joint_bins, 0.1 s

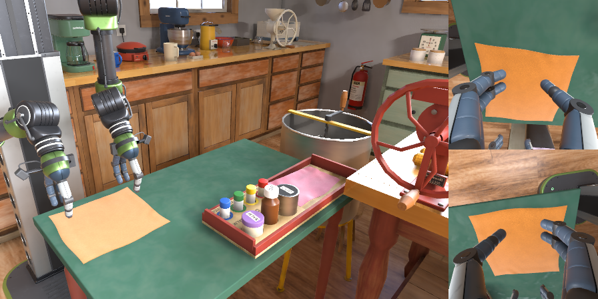R joints -28 -12 126 -19 -78 -152, 405 -92 87, 0 0 -100, -100 4 0, 57, tips 0 -37 146, 12 36 146, -12 37 147. L joints -26 -12 125 -17 -77 -156, 413 93 88, 1 0 -100, 100 0 1, 56, tips 0 37 145, 12 -36 147, -12 -36 147. Torso joints 601. Base. Camera 1212 -309 582, -65 64 -41, 70 72 2

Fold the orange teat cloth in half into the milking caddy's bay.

127 128 124 127 132 130 115 128 128 128 128 128 128 128 128 128 129 127 124 127 132 130 115 128 128 128 128 128 128 128 128 128 128 128 128 128
